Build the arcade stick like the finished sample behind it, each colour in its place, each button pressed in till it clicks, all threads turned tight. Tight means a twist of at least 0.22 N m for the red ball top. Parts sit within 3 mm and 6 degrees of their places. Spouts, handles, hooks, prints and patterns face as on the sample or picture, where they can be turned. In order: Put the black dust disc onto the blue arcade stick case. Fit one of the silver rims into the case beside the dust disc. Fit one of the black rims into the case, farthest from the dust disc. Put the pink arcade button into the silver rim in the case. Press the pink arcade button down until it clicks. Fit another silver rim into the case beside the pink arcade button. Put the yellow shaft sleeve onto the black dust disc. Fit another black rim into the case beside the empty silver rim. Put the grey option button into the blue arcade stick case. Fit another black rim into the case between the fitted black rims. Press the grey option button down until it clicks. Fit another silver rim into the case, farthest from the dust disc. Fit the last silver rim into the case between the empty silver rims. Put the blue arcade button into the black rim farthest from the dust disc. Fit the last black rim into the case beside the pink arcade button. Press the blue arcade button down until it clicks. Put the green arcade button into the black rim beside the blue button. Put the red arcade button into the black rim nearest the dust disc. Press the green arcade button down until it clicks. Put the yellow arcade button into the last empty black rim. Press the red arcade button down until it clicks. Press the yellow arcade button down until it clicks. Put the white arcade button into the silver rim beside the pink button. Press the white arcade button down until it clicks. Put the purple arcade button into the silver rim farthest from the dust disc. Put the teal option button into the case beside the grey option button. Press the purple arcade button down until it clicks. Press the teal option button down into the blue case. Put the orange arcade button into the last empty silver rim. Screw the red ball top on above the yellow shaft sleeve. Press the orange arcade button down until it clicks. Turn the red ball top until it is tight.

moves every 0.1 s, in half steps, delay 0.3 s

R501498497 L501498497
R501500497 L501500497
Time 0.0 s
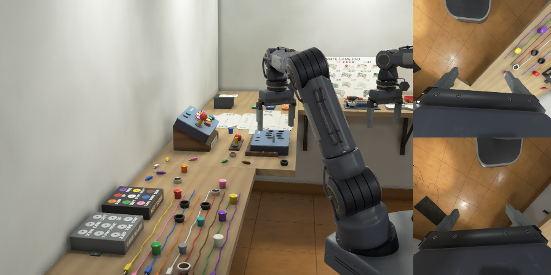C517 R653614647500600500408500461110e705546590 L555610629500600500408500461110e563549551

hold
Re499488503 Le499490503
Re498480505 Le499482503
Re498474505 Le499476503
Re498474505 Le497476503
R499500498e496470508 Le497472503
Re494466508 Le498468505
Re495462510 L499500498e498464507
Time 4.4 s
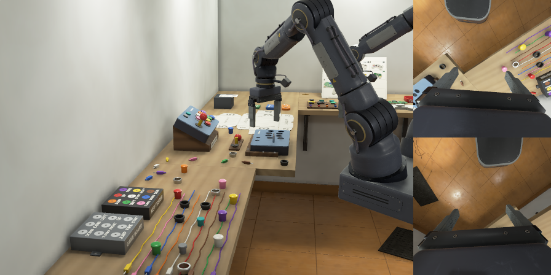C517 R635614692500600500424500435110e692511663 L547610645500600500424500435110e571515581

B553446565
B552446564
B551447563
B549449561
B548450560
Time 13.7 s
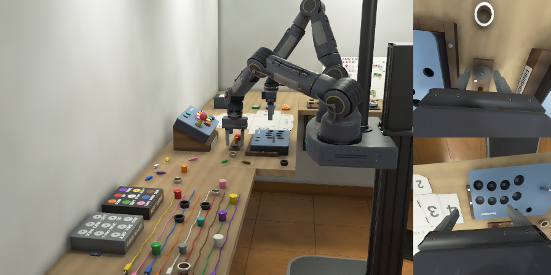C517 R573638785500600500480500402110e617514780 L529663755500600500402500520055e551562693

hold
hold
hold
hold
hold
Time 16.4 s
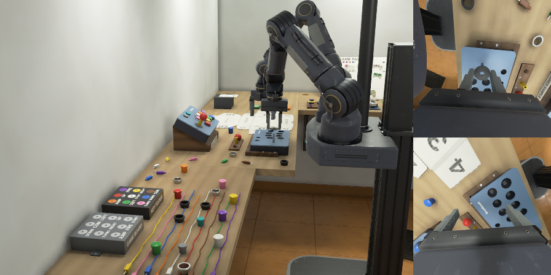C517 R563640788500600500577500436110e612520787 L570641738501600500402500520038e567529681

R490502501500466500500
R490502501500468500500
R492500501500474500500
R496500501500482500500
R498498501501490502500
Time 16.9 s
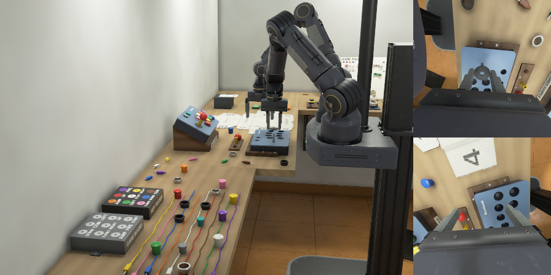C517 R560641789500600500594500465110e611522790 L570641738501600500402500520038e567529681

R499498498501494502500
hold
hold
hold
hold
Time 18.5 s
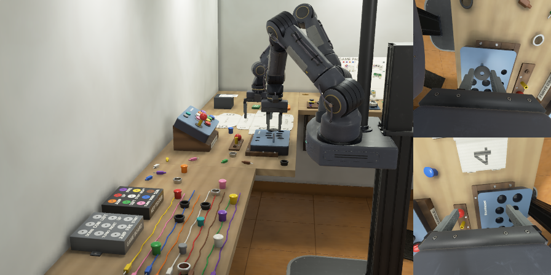C517 R558641789499600500598501479110e611523791 L570642739500600500402500521038e567529682

L501512497
L502512499
L502510499
L501510497
L501510497
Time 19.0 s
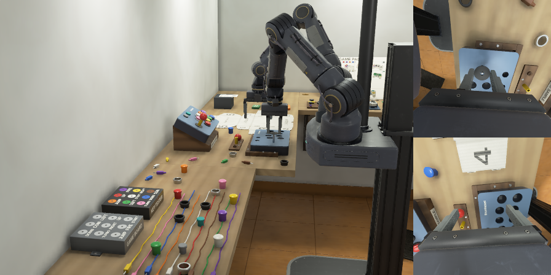C517 R558641789499600500598501479110e611523791 L570646738500600500402500521038e566531683

L501512497
L501512497
L501514497
L501516497
L501518497
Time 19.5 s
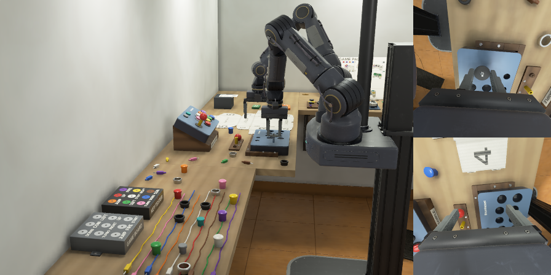C517 R558641789499600500598501479110e611523791 L570649739500600500402500521038e566533685

L501518497
L501518497
L501514497
hold
hold
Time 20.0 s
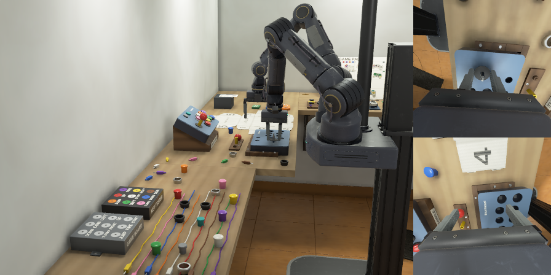C517 R558641789499600500598501479110e611523791 L570654739500600501402500521038e566535688

hold
L501500497500500500510
L501500497500500500509
hold
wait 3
L502490499
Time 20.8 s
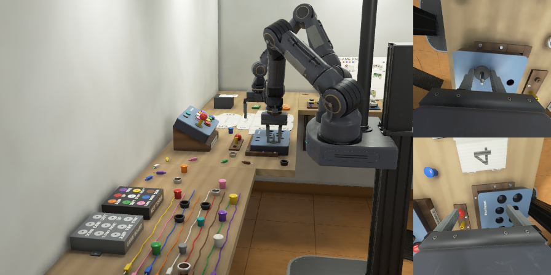C517 R558641789499600500598501479110e611523791 L570656738500600500402500521038e565536689

L502478499
R499498490502500499460 L499464492500498500500
R496498476501500497460 L495452479500494500500e498474463
R488498453499500498460 L488456458500490500505e495470449
R477496427500500500500 L480472431500484500500
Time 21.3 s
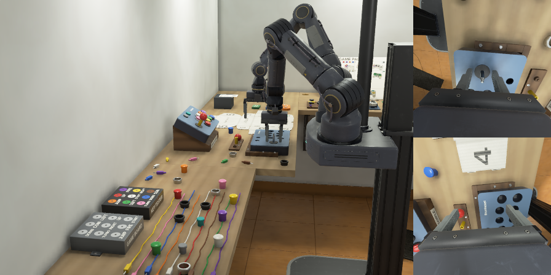C517 R558641789499600500598501479110e611523791 L570654739500600500402500521047e566535688

R470496407500500500460 L472488408500478500500
R467496397500500500471 L469494397500476500500
R466498389 L465496393500474500500
R463500388 L465496392500474500500
R463502388 L466496389498472501500
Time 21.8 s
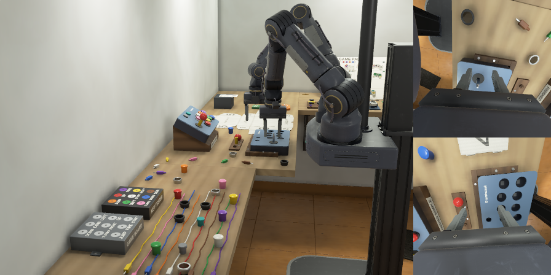C517 R554641776500600500598500479070e605523787 L566646726500600500400500509049e565527675

R466504389 L466498389498472501500
R467504391 L467498393500474500500
R464506390 L467500393500474500500
R464506390e440526442 L467500391500474500500
R464508390e443528439 L467502391498474501500
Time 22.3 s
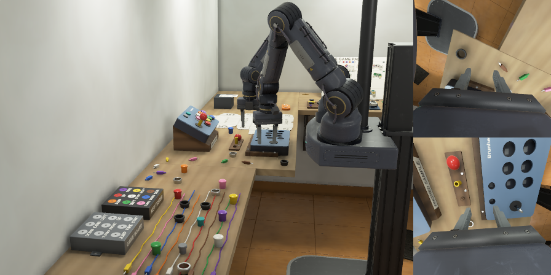C517 R544641747501600500598499479051e590525776 L556645698500600500401500485052e565521656

R463510388e445532432 L467502391498474501500
R464512390e449534427 L467504391498472501500
R467512391e455538425 L465504392500472500500
R467514393e459542425 L466506395500474500500
R464516390e462548420 L465506392500474500500
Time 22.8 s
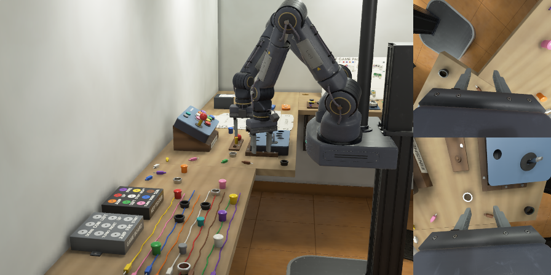C517 R534643719501600500598499479051e575532760 L547645670500600500407500463052e567518637

R464516394e466548421 L468506395498474501500
R465518393e471554417 L465508393498474501500
R466520395e476560417 L466510395498474501500
R466522395e481566415 L467510393500472500500
R467520399e488568415 L468510395500472500500
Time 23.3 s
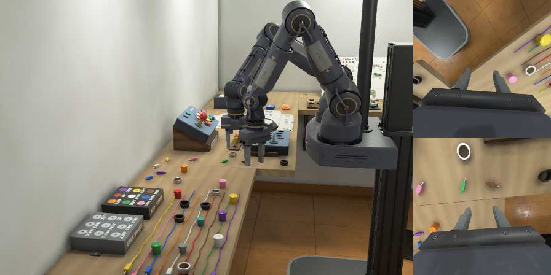C517 R525648690501600500598499479051e564543739 L538647641500600500419500441052e570520621

R473518414501500502500e494566428 L467512397498474501500
R479516433e498558439 L465514393498474501500
R486510458 L467514399498476501500
R492504477 L471512404500476500500
R499500490 L475512415500478500500
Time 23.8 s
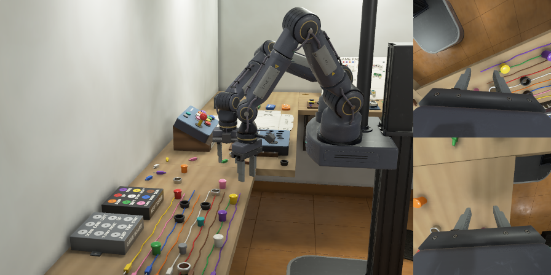C517 R516653664501600501598499479051e560559718 L529651614500600500436500423052e570525610

L480510435499484503500
L486506458499490503500
L493500479498494501500
L499498492
hold
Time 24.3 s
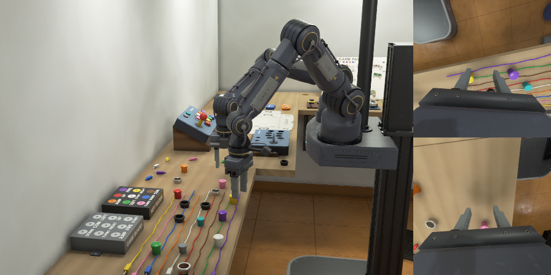C517 R514655657500600501598500479051e561565712 L521654590500600500452501412052e567533601

hold
hold
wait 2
R504498505 L504498505
L504498507
hold
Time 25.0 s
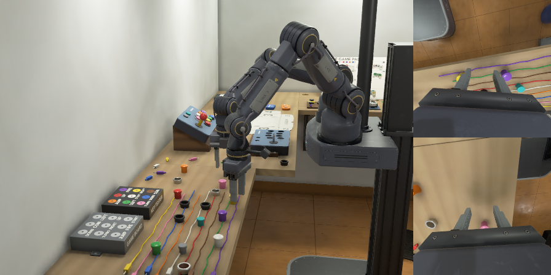C517 R514655657500600500598500479051e561565712 L520655587500600500454500411052e567534600

hold
hold
B501501501
B502509501
B504522500
B506537500
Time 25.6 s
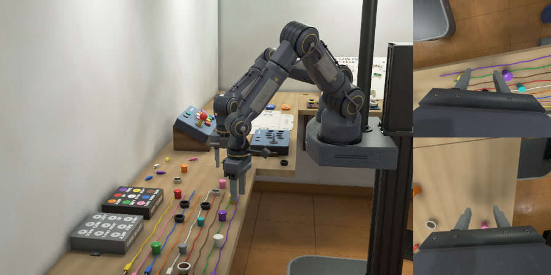C517 R514655658500600500598500479051e560564713 L520655588500600500454500411052e567534600

B508548501
B510558501
B510562500
B510562500
B510560501
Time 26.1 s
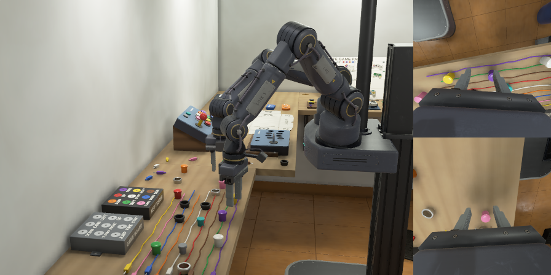C517 R509655645500600500598500480051e555565699 L515655575500600499455500411052e562534587

B510555501
R501498504 B508545501
B506534500
B503519500
B502509500
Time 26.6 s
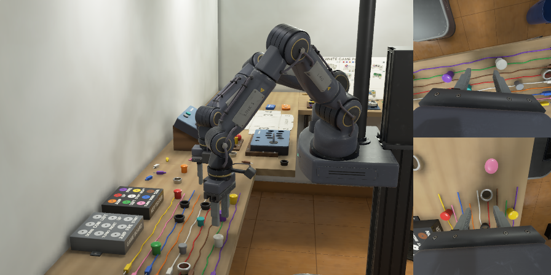C517 R497655615500600501598500480051e544564670 L504655545500600500455500411052e551534558

B504513500
B509527500
B514542500
B517551500
B519555499
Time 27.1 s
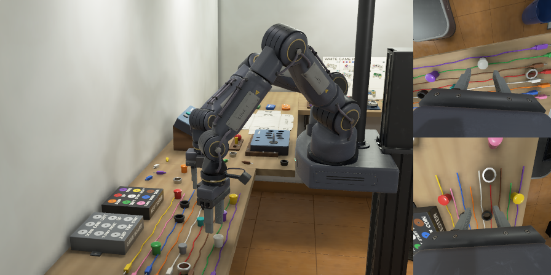C517 R493654606500600500598500480051e539564660 L500654536500600499455499411052e547533547

B518552499
B515545499
B511534500
B506519500
hold
